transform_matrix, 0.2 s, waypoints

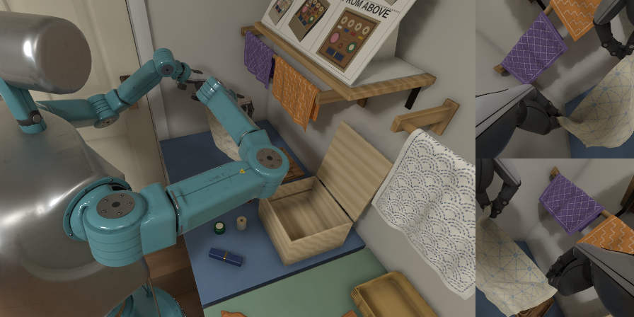R 619 -65 263, 21 -1 -98, 98 -4 21, 0, tips 13 48 121, 22 52 124, 4 56 125. L 654 125 262, 20 -5 -98, -95 24 -21, 0, tips 13 -47 123, 22 -51 126, 4 -50 126. Base. Camera -18 -554 807, 59 46 -67, 63 -78 2
right matrix: 0.046 0.977 0.209 0.619 0.999 -0.044 -0.013 -0.065 -0.004 0.209 -0.978 0.263; gripper: 0.000; thumb: 0.013 0.048 0.121; index: 0.022 0.052 0.124; middle: 0.004 0.056 0.125
left matrix: -0.250 -0.946 0.205 0.654 -0.968 0.244 -0.051 0.125 -0.001 -0.211 -0.977 0.262; gripper: 0.000; thumb: 0.013 -0.047 0.123; index: 0.022 -0.051 0.126; middle: 0.004 -0.050 0.126
base: 0.000 0.000 0.000

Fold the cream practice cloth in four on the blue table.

right matrix: 0.054 0.976 0.209 0.619 0.999 -0.052 -0.015 -0.063 -0.004 0.209 -0.978 0.255; thumb: 0.019 0.073 0.106; index: 0.019 0.033 0.114; middle: 0.004 0.045 0.119
left matrix: -0.233 -0.951 0.206 0.655 -0.973 0.228 -0.048 0.130 -0.001 -0.211 -0.977 0.252; thumb: 0.020 -0.080 0.103; index: 0.018 -0.024 0.111; middle: 0.005 -0.035 0.117
